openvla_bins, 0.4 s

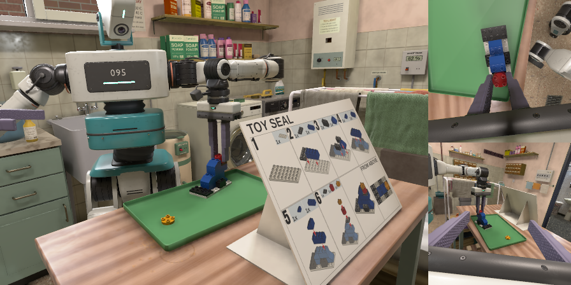R -438 -54 675, 99 0 13, 13 24 -96, 128. L 18 42 888, 4 97 25, -80 -12 59, 29. Base. Camera 358, -4 -97 -25

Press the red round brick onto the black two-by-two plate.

128 128 128 128 128 128 255 128 127 127 128 128 128 83 128 128 128
